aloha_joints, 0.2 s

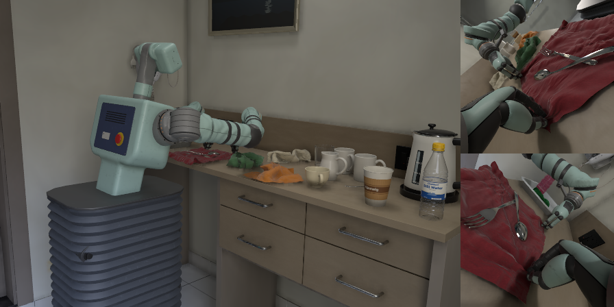R joints 88 26 -50 61 112 -81 -14, 623 40 861, 1 3 -100, 14 99 3, 0, tips 14 35 104, 18 41 105, 4 36 104. L joints 72 53 -37 68 134 -103 -33, 615 233 854, 1 0 -100, -3 100 0, 0, tips 13 -35 105, 19 -45 104, 4 -39 105. Torso joints 146. Base. Camera -797 -1386 1259, 68 70 -20, 72 -70 2
[1.258, 0.928, -0.638, 1.179, 2.335, -1.795, -0.573, 0.00, 0.013, -0.035, 0.105, 0.019, -0.045, 0.104, 0.004, -0.039, 0.105, 1.532, 0.448, -0.870, 1.069, 1.961, -1.407, -0.245, 0.00, 0.014, 0.035, 0.104, 0.018, 0.041, 0.105, 0.004, 0.036, 0.104, 0.146, 0.000, 0.000, 0.000]

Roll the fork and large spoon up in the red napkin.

[1.234, 0.966, -0.616, 1.266, 2.312, -1.759, -0.564, 0.00, 0.016, -0.063, 0.090, 0.017, -0.030, 0.098, 0.004, -0.031, 0.100, 1.527, 0.476, -0.873, 1.147, 1.929, -1.393, -0.226, 0.00, 0.016, 0.059, 0.091, 0.016, 0.023, 0.096, 0.004, 0.029, 0.100, 0.146, 0.000, 0.000, 0.001]
